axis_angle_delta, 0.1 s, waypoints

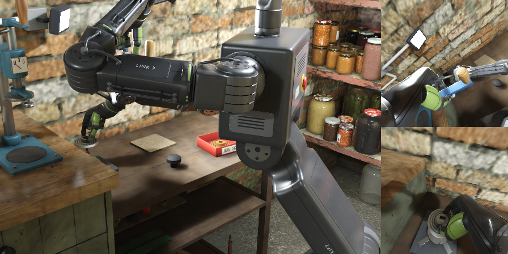R 628 -82 126, 25 36 -90, 83 -56 1, 16, tips 16 25 124, 15 68 125, 6 45 62, -10 43 56, -22 42 51. L 415 -15 431, 0 -2 -100, -89 45 -1, 6, tips 15 -32 124, 15 -62 125, 7 -45 63, -10 -43 56, -22 -42 51. Base. Camera -223 1167 750, 33 -87 -37, -93 -36 1

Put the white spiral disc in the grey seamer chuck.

right position: -0.1 -0.1 -2.3; gripper: 0.2; thumb: 0.2 2.3 -0.7; index: 0.3 -2.2 -0.7; middle: 0.0 0.0 0.0; ring: 0.0 0.0 0.0; little: 0.0 0.0 0.0
left position: 0.0 0.1 0.0; rotation: 0.80 0.59 -0.10 0.5; gripper: 0.0; thumb: 0.7 -3.7 -1.9; index: 0.9 4.3 -2.6; middle: 0.0 0.0 0.0; ring: 0.0 0.0 0.0; little: 0.1 0.1 0.1
base: 0.0 0.0 0.0
